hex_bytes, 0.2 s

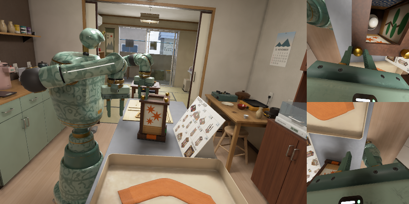R -144 285 702, 0 100 0, -93 0 -38, 40. L -40 288 1000, -1 100 0, 96 1 -27, 33. Base. Camera 1405, 2 30 95, 100 -7 0

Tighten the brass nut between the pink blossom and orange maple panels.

800800800800800800A237F88057FC7F67FD49BD77800800800
